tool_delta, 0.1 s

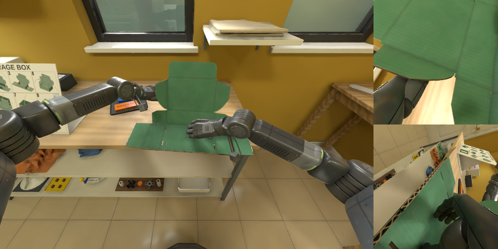R 58 457 405, -3 81 58, -100 -2 -2, 50, tips 15 14 124, 18 79 125, 4 80 125, -12 80 122, -28 82 109. L -148 412 564, -1 94 35, -75 22 -62, 27, tips 54 -104 75, 26 -141 100, 5 -151 106, -18 -145 97, -39 -120 88. Base. Head 0 35. Camera 1276, 0 69 72, 100 0 0

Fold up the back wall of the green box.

R506498508502501499501t500500500i502500501m500500500r500500500l500500500 L532525458500501500501t502500498i500497496m500497496l499497496 B500500500
